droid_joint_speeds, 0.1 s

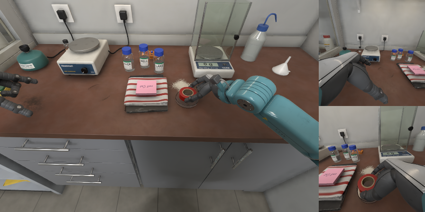R joints 51 40 -45 115 -146 60 -92, 572 -99 942, 19 69 -70, 96 -26 0, 37, tips 15 10 125, 15 80 125, 6 45 63. L joints 80 109 -74 134 79 -25 70, 440 347 1042, 33 -62 -71, -92 -37 -10, 70, tips 15 11 123, 15 -104 124, 6 -43 74. Torso joints 256. Camera 168 2 1309, 67 2 -74, 3 -100 0

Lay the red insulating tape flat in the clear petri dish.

[-0.02, -0.01, -0.02, -0.06, -0.02, -0.06, -0.03, 0.77, 0.000, 0.000, 0.000, 0.000, 0.000, 0.000, 0.000, 0.000, 0.000, 0.00, 0.00, 0.00, 0.00, 0.00, 0.00, 0.00, 0.28, 0.000, 0.000, 0.000, 0.000, 0.000, 0.000, 0.000, 0.000, 0.000, 0.000]
